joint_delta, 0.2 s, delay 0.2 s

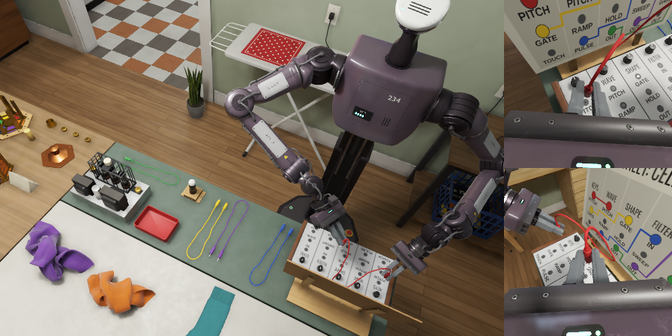R joints 72 42 -114 113 5 -17 -110, 438 66 234, 42 77 -47, 88 -48 0, 11. L joints -23 50 -3 113 -31 -18 -135, 443 254 147, 62 -36 -69, -50 -86 0, 11. Torso joints 890. Base. Camera 1038 -59 1277, -56 -21 -80, -43 90 7

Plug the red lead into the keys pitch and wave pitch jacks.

R442420498425543479473490 L509477466449535522451489 B500500500
